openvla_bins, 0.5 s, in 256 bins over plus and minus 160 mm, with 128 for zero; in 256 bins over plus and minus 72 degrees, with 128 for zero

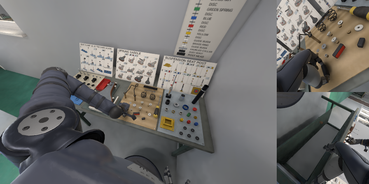R 233 500 552, 52 -41 75, -86 -21 47, 96, tips 15 -12 123, 21 106 124, 4 106 125, -13 107 122, -28 104 102. L -95 162 710, -10 64 76, -32 71 -63, 20, tips 16 -22 124, 14 -71 125, 6 -44 70, -10 -40 63, -21 -39 57. Head 32 49. Camera 1447, 0 -66 -75

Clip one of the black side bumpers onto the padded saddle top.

128 128 128 128 128 128 255 128 128 128 128 128 128 128 128 128 128 128 128 128 128 128 127 123 123 128 128 128 13 128 127 128 128 129 127 128 128 125 128 128 126 128 127 126 128 128
